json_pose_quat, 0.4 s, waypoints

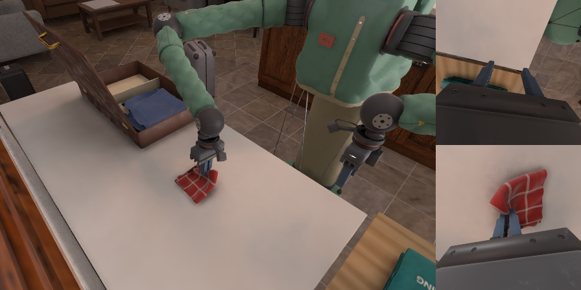R 738 -80 48, 11 0 -99, 99 -1 11, 6. L 550 297 190, 7 0 -100, -100 1 -7, 59. Base. Camera 1146 394 736, -52 -53 -67, -72 69 1
{"right": {"position": [0.738, -0.080, 0.048], "rotation": [0.038, 0.711, 0.701, 0.038], "gripper": 0.006}, "left": {"position": [0.550, 0.297, 0.190], "rotation": [0.024, -0.704, 0.709, -0.027], "gripper": 0.059}, "base": [0.000, 0.000, 0.000]}

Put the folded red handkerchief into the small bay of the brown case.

{"right": {"position": [0.762, -0.096, 0.112], "rotation": [0.085, 0.707, 0.696, 0.088]}}
